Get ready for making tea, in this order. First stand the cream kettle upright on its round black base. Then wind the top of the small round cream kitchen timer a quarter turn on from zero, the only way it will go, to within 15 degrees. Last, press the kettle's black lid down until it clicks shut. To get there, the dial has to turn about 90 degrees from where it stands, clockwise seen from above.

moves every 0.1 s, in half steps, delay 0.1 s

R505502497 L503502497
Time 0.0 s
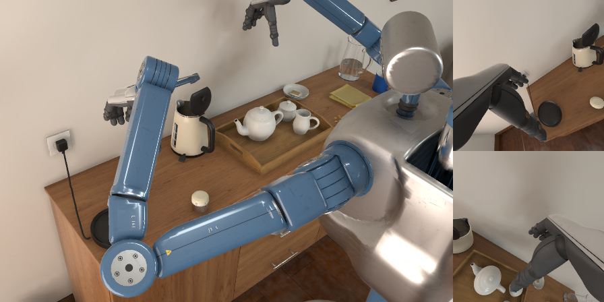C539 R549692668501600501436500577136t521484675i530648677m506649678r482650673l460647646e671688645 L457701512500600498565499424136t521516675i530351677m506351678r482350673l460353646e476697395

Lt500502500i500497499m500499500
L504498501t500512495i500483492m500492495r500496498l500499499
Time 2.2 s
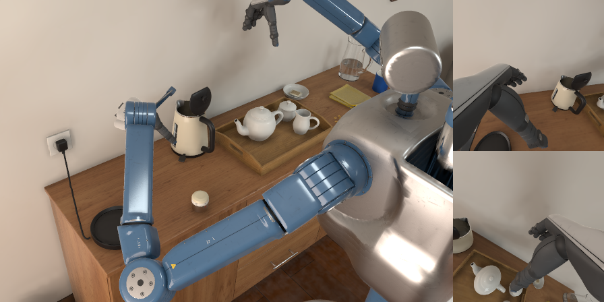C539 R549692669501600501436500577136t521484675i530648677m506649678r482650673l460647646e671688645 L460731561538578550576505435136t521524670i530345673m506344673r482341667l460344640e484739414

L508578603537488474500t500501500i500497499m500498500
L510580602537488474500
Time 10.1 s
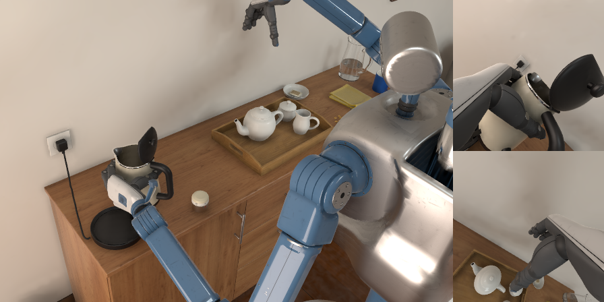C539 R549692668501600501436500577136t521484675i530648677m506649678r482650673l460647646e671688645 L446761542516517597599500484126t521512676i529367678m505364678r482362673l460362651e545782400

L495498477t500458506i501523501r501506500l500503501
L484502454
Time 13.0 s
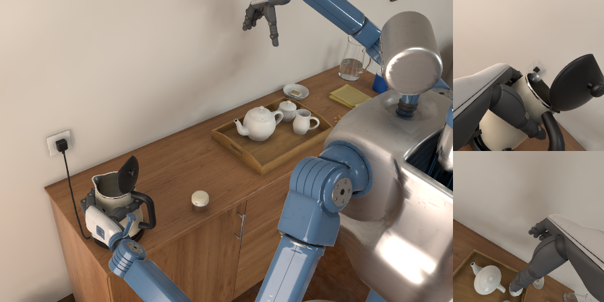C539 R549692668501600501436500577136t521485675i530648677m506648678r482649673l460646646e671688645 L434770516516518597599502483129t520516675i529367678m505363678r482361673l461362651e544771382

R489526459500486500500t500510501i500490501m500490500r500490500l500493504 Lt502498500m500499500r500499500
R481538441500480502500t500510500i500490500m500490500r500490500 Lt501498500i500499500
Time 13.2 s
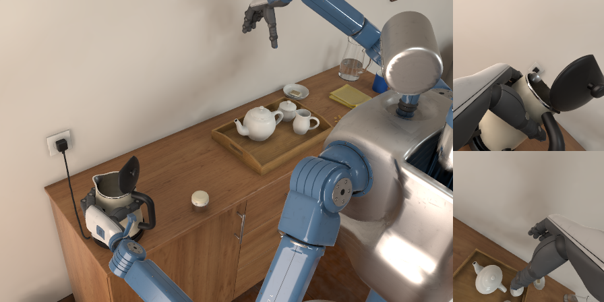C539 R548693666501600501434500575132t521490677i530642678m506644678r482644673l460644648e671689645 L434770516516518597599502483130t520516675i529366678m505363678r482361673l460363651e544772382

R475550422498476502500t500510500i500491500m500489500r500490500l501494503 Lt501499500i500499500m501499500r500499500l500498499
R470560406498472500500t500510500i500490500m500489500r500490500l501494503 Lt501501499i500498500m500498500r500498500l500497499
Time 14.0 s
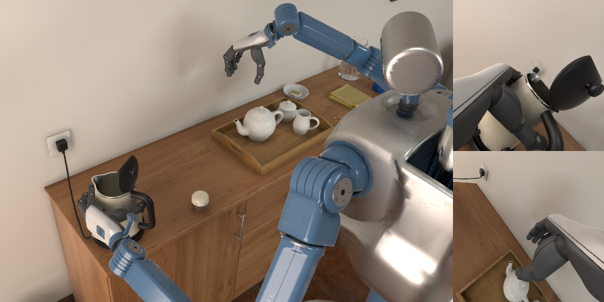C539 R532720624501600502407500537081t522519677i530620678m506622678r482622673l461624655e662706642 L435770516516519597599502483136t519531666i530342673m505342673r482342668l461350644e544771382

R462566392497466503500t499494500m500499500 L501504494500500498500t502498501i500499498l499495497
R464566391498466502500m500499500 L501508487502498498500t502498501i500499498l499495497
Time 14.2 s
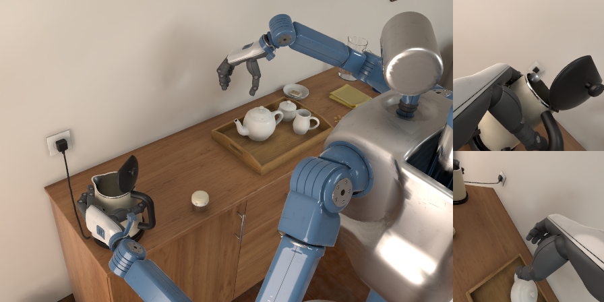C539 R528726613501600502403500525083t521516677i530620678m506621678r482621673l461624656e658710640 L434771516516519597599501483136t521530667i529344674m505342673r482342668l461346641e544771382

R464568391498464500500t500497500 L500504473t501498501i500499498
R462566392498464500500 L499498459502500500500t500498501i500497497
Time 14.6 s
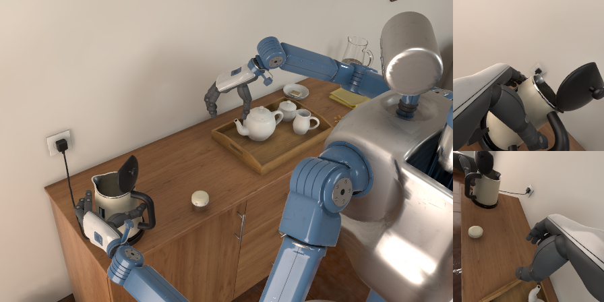C539 R519740590501600502400501500086t521513677i530620678m506620678r482621673l461624656e648719635 L433771508516517597599500484136t521527668i529344673m505342673r482342668l460345641e548771380

R466568401498468500500e422538460 L488480406500500500500
R468568409496472501500e426536459 L489478400
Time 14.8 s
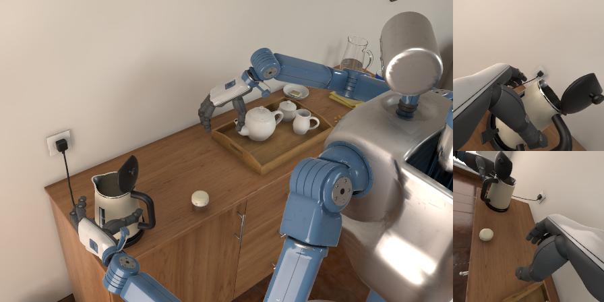C539 R515747580501600501401501488086t521513677i530620678m506620678r482621673l461624656e643723632 L431769498516517597599500484136t522525670i529343672m505341673r482342668l460345641e550770377

R472570416497476503500 L487474403
R475572423498478502500 L490470414
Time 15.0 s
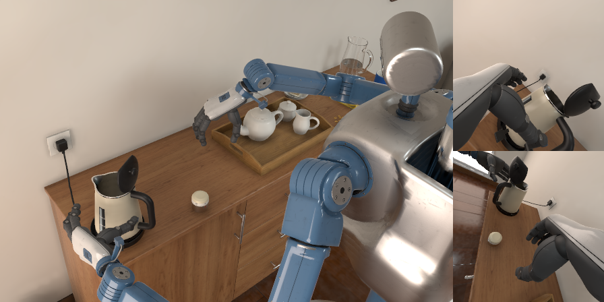C539 R512754570501600500402501479086t521513677i530620678m506620678r482621673l461624656e638726629 L430766488516518597599500484136t522525670i529343672m505341673r482342668l460345641e553769375

R477570429500478502500 L491468432
R477570431498480502500 L495468450
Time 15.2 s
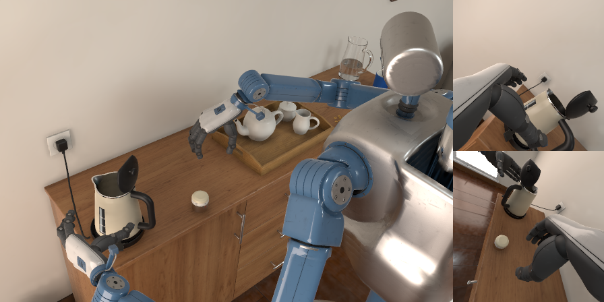C539 R509762563501600501404501471086t521513677i530620678m506620678r482621673l461624656e635730625 L429763480516518597599500484136t522525670i529343672m505341673r482342668l460345641e554767372

R475568434498482502500 L498476470
R478568435498482502500 L501484484
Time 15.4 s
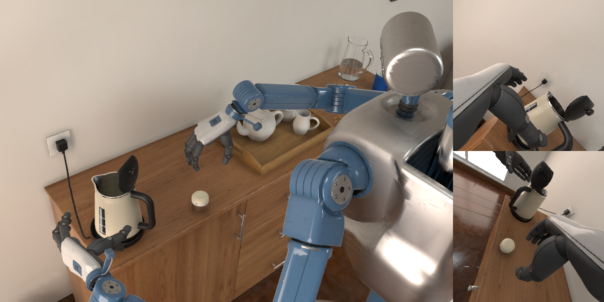C539 R506769556501600500407501464086t521513677i530620678m506620678r482621673l461624656e631734622 L428760476516518597599500484136t522525670i529343672m505341673r482342668l461345641e554766371

R479558443500484502500 L503492493
R486548454500486502500
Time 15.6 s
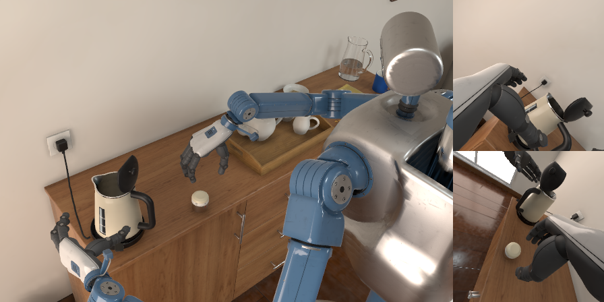C539 R504775549501600500409501458086t521513677i530620678m506620678r482621673l461624656e628737618 L428759476516518597599500484136t522525670i529343672m505341673r482342668l460345641e554766371

R491532469498490502500
R496520480
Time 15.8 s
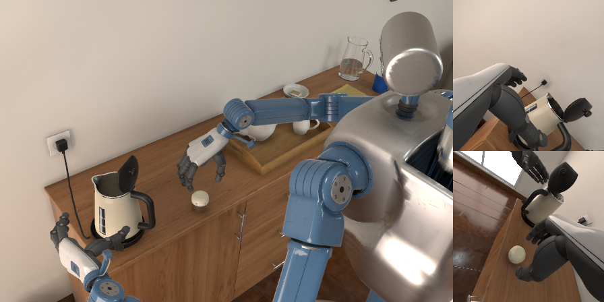C539 R503778546500600500411501455086t521513677i530620678m506620678r482621673l461624656e626738617 L428759475516517597599500484136t522525670i529343672m505341673r482342668l460345641e554766371

R498510492
R502504498500500502500
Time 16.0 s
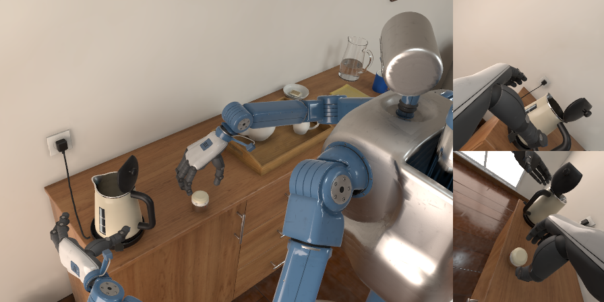C539 R502780545500600500411500454086t521513677i530620678m506620678r482621673l461624656e626739615 L428759476516517597599500484136t522525670i529343672m505341673r482342668l460345641e554766371

hold
hold
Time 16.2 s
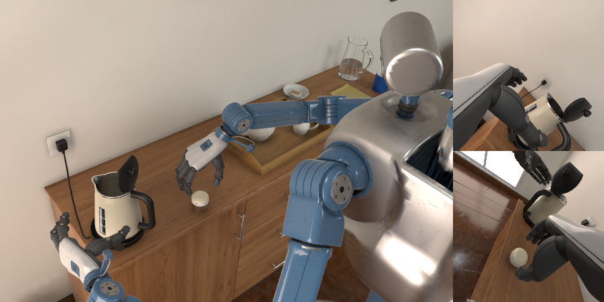C539 R502780545499600500411500454086t521513677i530620678m506620678r482621673l461624656e626739615 L428759476516517597599500484136t522525670i529343672m505341673r482342668l460345641e554766371

hold
R504502499
R508502498 L502500502
hold
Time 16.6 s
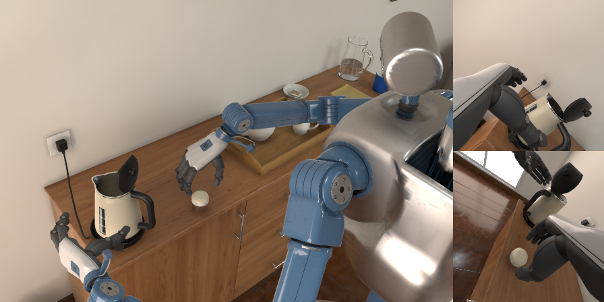C539 R502780545499600500411499454086t521513677i530620678m506620678r482621673l461624656e626740615 L428759476516517597599500484136t522525670i529343672m505341673r482342668l460345641e554766371

hold
hold
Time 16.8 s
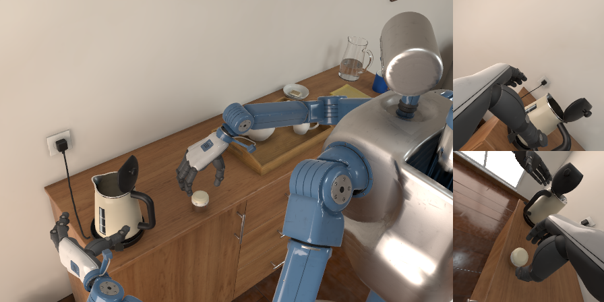C539 R502780544499600500411499454086t521513677i530620678m506620678r482621673l461624656e626740615 L428759476516517597599500484136t522525670i529343672m505341673r482342668l460345641e553766371

R502510502
R501522504
R501540504
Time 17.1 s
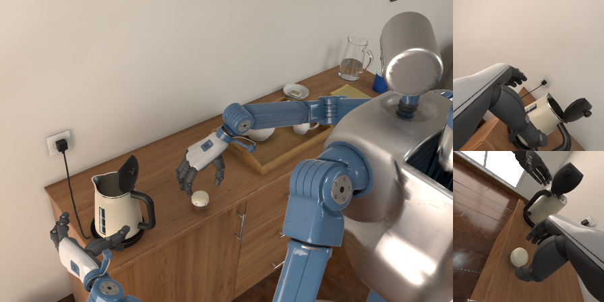C539 R502781545499600500411500454086t521513677i530620678m506620678r482621673l461624656e626740615 L428759476516517597599500484136t522525670i529343672m505341673r482342668l460345641e553766371

R501550504t500501500i500499500m500498500r500498500
R503550503t500505500i500496500m500495500r500495500l500496500
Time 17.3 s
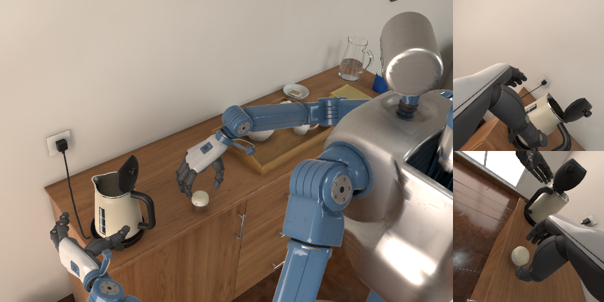C539 R502786545500600500411500454086t521513677i530620678m506620678r482621673l461624656e627743614 L428759476516517597599500484136t522525670i529343672m505341673r482342668l460345641e553766371

R502544502500500500500t500508500i500492500m500492500r500492500l500493500e477510478
R502532500t500511500i500490500m500490500r500490500l500490499
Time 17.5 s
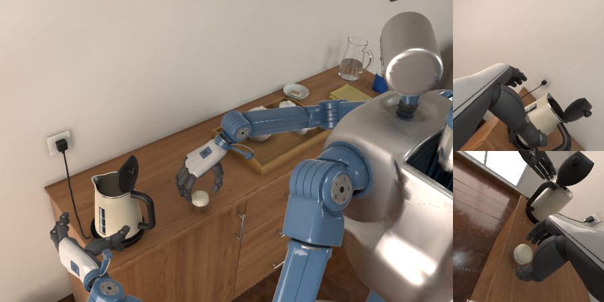C539 R502790546500600500411500454083t521514677i530619678m506618678r482619673l461623656e628744614 L428759476516517597599500484136t522525670i529343672m505341673r482342668l460345641e553766371

R502520500t500511500i500489500m500489500r500489500l500491499
R504508499t500510500i500489500m500489500r500489500l500491500
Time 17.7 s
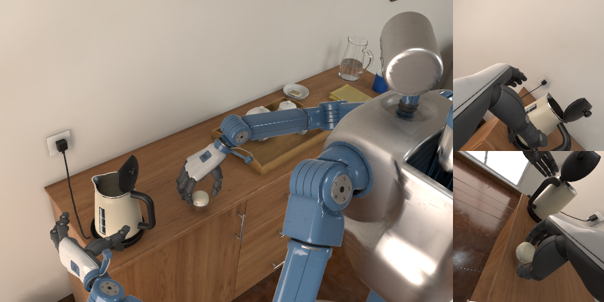C539 R502794546500600500411500454067t521523677i530611678m506610678r482611673l461614655e628745613 L428759476516517597599500484136t522525670i529343672m505341673r482342668l460345641e553766371

Rt500509500i500501500m500501500r500489500l500491500
R504500501t500498500i500499500m500499500r500494500l500492500
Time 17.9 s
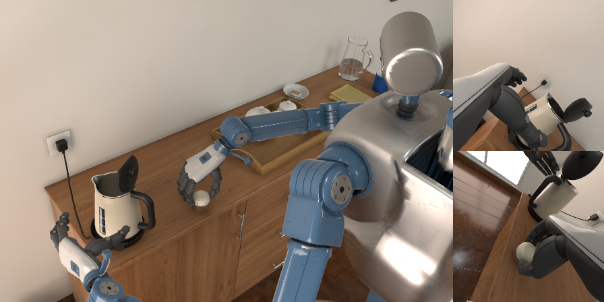C539 R502794545500600500411500454057t522527677i530606678m506605678r482606673l461610655e628745613 L428759476516517597599500484136t522525670i529343672m505341673r482342668l460345641e553766371

Rt501512497i500491498m500496498
Rt502525493i500481496m500489497
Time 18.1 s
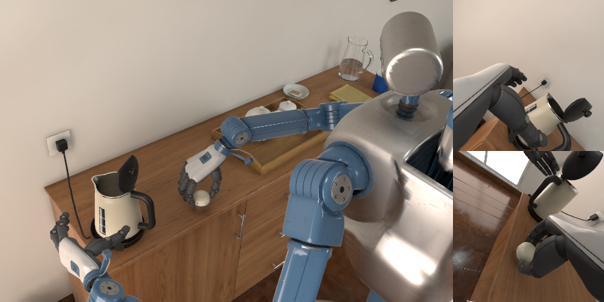C539 R502794546500600500411500454058t522528677i530607679m506607678r482600673l461603655e629745613 L428759476516517597599500484136t522525670i529343672m505341673r482342668l460345641e553766371

R502502500t503538489i499478495m500489497
R502506500
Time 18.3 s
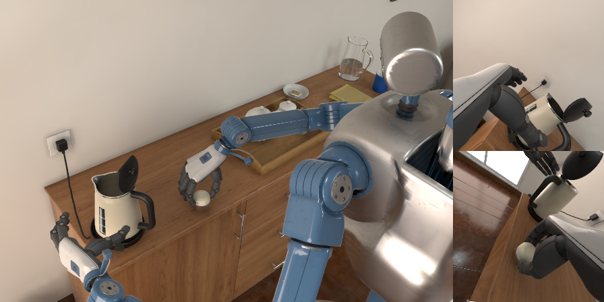C539 R502794546500600500411500454054t522530676i530605678m506605677r482600673l461603655e629745613 L428759476516517597599500484136t522525670i529343672m505341673r482342668l460345641e553766371

R504512499t503538489i499477495m501488497r500498500l500498500
R504520499
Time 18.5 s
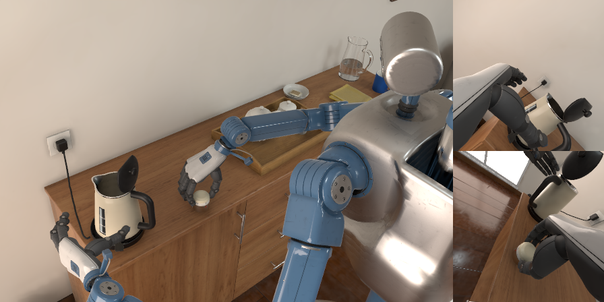C539 R502795546500600500411500454053t522530676i530605678m505604677r482600673l461602655e629745613 L428759476516517597599500484136t522525670i529343672m505341673r482342668l460345641e553766371

R504524499
R504526499
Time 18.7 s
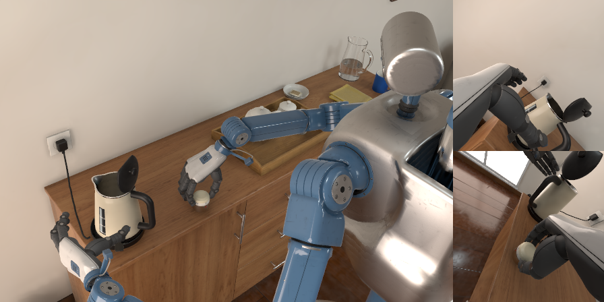C539 R502795546499600500411499454053t522530676i530605678m506604677r482598673l461601655e629745613 L428759476516517597599500484136t522525670i529343672m505341673r482342668l460345641e553766371

hold
hold
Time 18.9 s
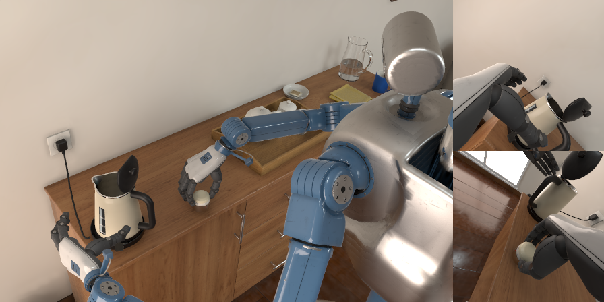C539 R502795546499600500411499454053t522530676i530604678m506604677r482598673l461601655e629745613 L428759476516517597599500484136t522525670i529343672m505341673r482342668l460345641e553766371

R504526499500506498500
R506526501500516498500
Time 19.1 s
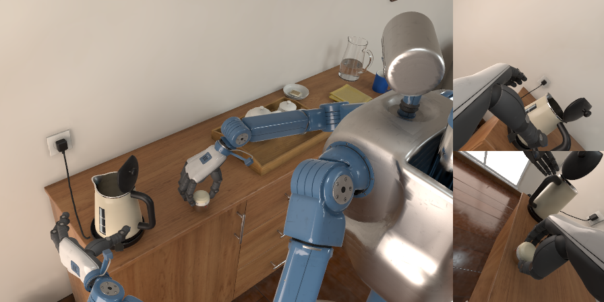C539 R502795546499600500411499455053t522530676i530604678m506604677r482598673l461601655e629745613 L428759476516517597599500484136t522525670i529343672m505341673r482342668l460345641e553766371

R508526500500530498500
R508526500500542498500
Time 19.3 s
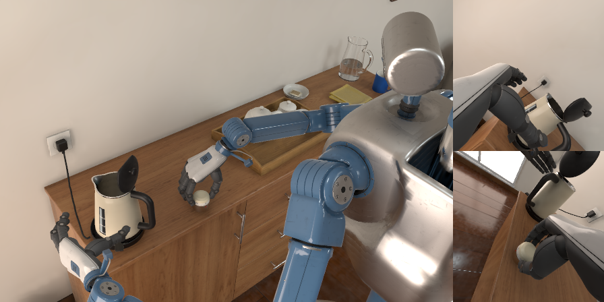C539 R502795546499600499407499464053t521531676i530604678m506604677r482598673l461601655e630747612 L428759476516517597599500484136t522525670i529343672m505341673r482342668l460345641e553766371

R506526501502552498500
R506528501502562498500
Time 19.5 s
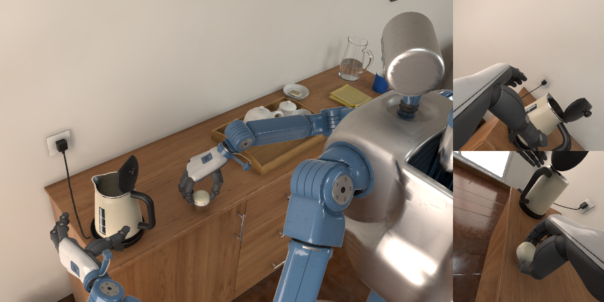C539 R502795546499600499402499481053t521531676i530605678m506605677r482598673l461601655e630751609 L428759476516517597599500484136t522525670i529343672m505341673r482342668l460345641e553766371

R506528501500566498500
R506528501500568498500
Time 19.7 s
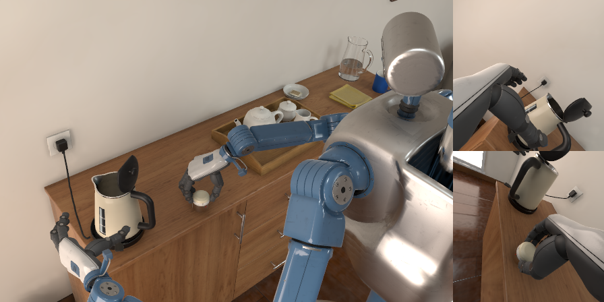C539 R502795545499600498400499505053t521531676i530605678m506605677r482598673l461601655e630756604 L428759476516517597599500484136t522525670i529343672m505341673r482342668l460345641e553766371

R506530501499568496500
R506530499499568496500
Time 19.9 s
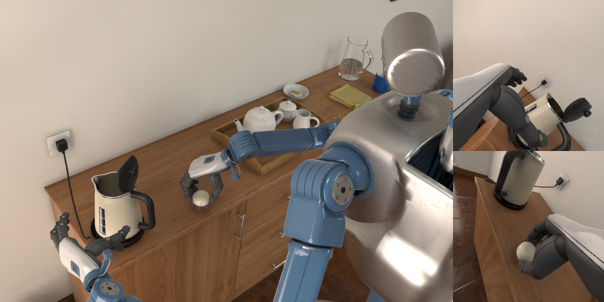C539 R502795545498600497404499529053t522531676i531605678m506605677r482598673l461601655e629761597 L428759476516517597599500484136t522525670i529343672m505341673r482342668l460345641e553766371

R506530499500568498500
R508530500500568498500
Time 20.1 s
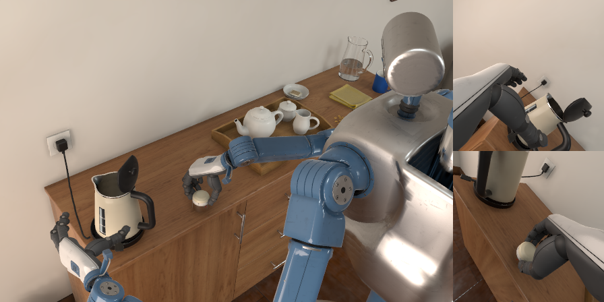C539 R501795545497600497414499551053t521531676i531605678m506605677r482598673l461601655e626765590 L428759476516517597599500484136t522525670i529343672m505341673r482342668l460345641e553766371

R508528500499568496500
R506528499499564496500
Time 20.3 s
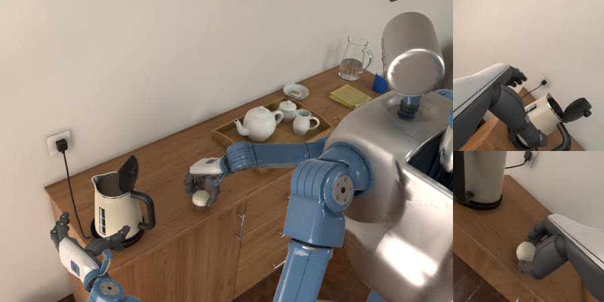C539 R501795545496600496425499566053t522531676i531605678m506605677r482598673l461601655e625767586 L428759476516517597599500484136t522525670i529343672m505341673r482342668l460345641e553766371

R506528499502560498500
R508528498502550498500
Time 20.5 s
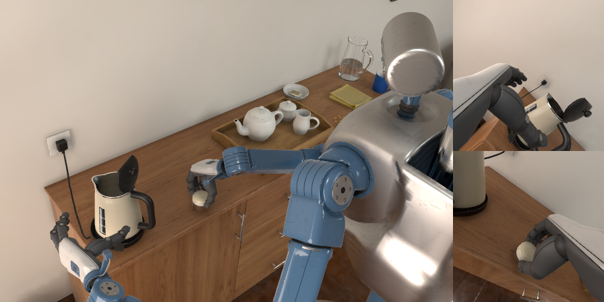C539 R501795545495600496442500581053t521531676i531605678m506605677r482598673l461601655e621770579 L428759476516517597599500484136t522525670i529343672m505341673r482342668l460345641e553766371

R508528498500538498500
R506528501499526496500
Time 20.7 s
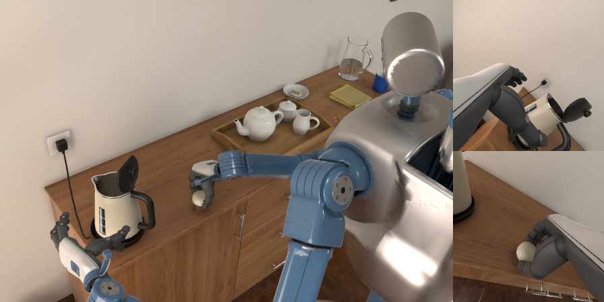C539 R501795545493600498458499591053t521531676i531605678m506605677r482598673l461601655e617772570 L428759476516517597599500484136t522525670i529343672m505341673r482342668l460345641e553766371

R508528500
hold
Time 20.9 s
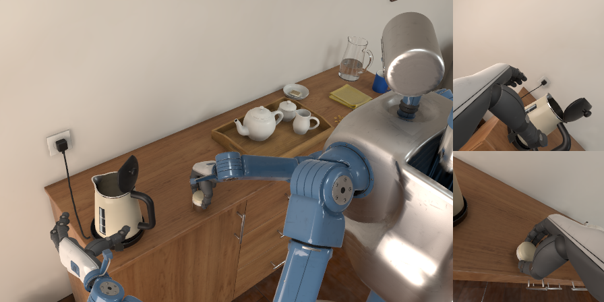C539 R501795545494600498463500593053t522531676i531605678m506605677r482598673l461601655e616772568 L428759476516517597599500484136t522525670i529343672m505341673r482342668l460345641e553766371

R508528500500500498500
hold
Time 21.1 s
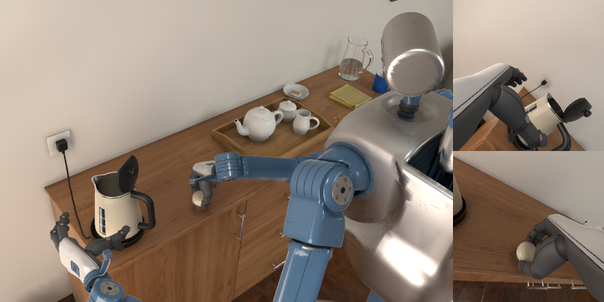C539 R501795545494600498463499593053t522531676i531605678m506605677r482598673l461601655e616772568 L428759476516517597599500484136t522525670i529343672m505341673r482342668l460345641e553766371

hold
R504502501t501519496i499488498m500493499e470478502
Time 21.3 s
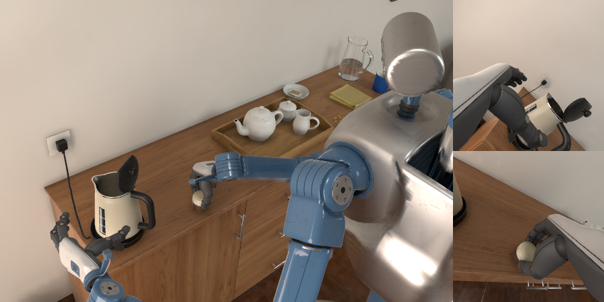C539 R501795545494600498463499593053t522531676i531605678m506605677r482598673l461601655e616772568 L428759476516517597599500484136t522525670i529343672m505341673r482342668l460345641e553766371

R506502501t499500500i500499500m500499500e468470515
Rt500499500i500501500m500500499r500501500l500501500e471476508
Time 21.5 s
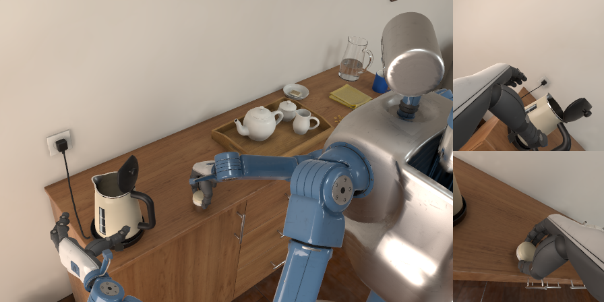C539 R501795545494600498463500593054t522530676i531606678m506605678r482598673l461601655e615770571 L427759476516517597599500484136t522525670i529343672m505341673r482342668l460345641e553766371

R508504498m500501500
Rt500501500i500501500r500502500l500502500
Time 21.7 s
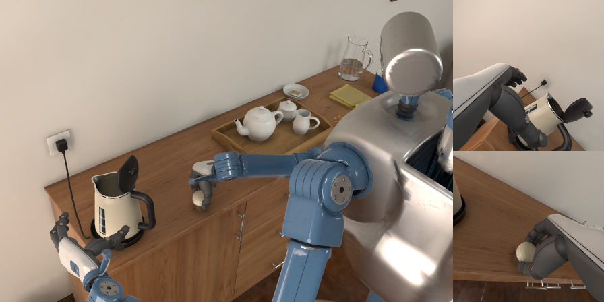C539 R502795545495600498463500593057t522528676i531607678m506606677r482598673l461601655e614769572 L427759476516517597599500484136t522525670i529343672m505341673r482342668l460345641e553766371

Rt500500499i500501500m500501500r500502500l500502500
Rt500496500i500504500m500505500r500506500l500506500
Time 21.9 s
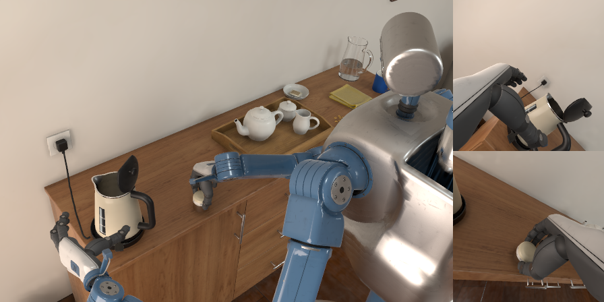C539 R502795545495600498463500593058t522528676i531608678m506607677r482600673l461602655e615769572 L428759476516517597599500484136t522525670i529343672m505341673r482342668l460345641e553766371

R502502500t500493500i499505500m500506500r500508500l500508500
Rt500494501r500510500l500510500
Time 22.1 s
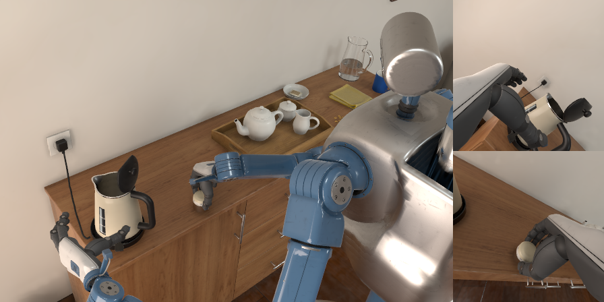C539 R502795545495600498463500593065t522525676i531611678m506611677r482604673l461607655e615769572 L428759476516517597599500484136t522525670i529343672m505341673r482342668l460345641e553766371

Rt500497501i499501500m500501501
R502492500t500496501i500503500m500503501r500507500l500507500e471480496
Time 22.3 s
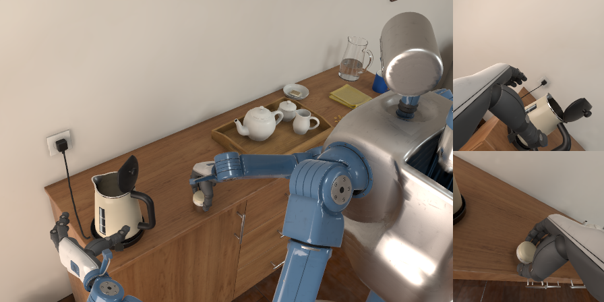C539 R502795545495600498463500593070t521522676i530612678m506613678r482610673l461613655e615769572 L428759476516517597599500484136t522525670i529343672m505341673r482342668l460345641e553766371

R502482500t500496500i500503500m500503500r500506500l500506500e465470508
R502464502l500504500e454452524
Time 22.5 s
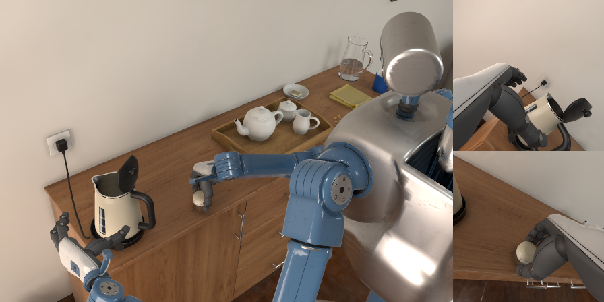C539 R502794545495600498463500593072t522520677i530614678m506614678r482613673l461616655e614769573 L428759476516517597599500484136t522525670i529343672m505341673r482342668l460345641e553766371

R500448498500498500500t500504500i500498500m500497500r500497500l500498500e444434537
R491430486503488503500t500508500i500494500m500493500r500492500l500493500e433410549
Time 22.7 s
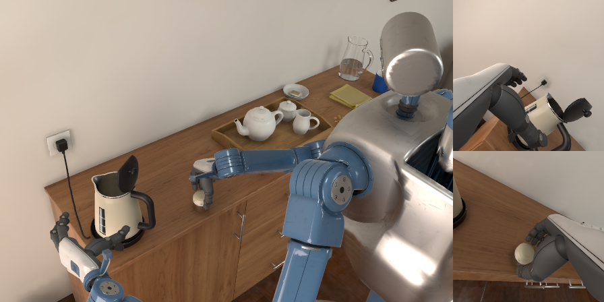C539 R502788545494600498463500593075t521519676i530615678m506615678r482615673l461618655e610762579 L428759476516517597599500484136t522525670i529343672m505341673r482342668l460345641e553766371

R482420471505478505500t500511500i500490500m500490500r500489500l500490500e424390555
R472414455508468509500t500511500i500489500m500489500r500489500l500489500e419372552
